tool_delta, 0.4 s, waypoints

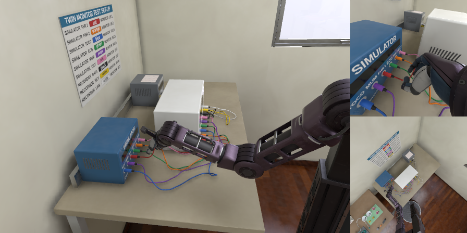R -128 577 753, -55 84 2, 13 6 99, 5, tips 15 27 91, 15 53 92, 5 37 62, -8 34 55, -18 33 50. Base. Camera 666, -2 49 87, 100 4 0

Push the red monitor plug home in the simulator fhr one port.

R555495416t500500500i500500500m500500499r500500500l500500499
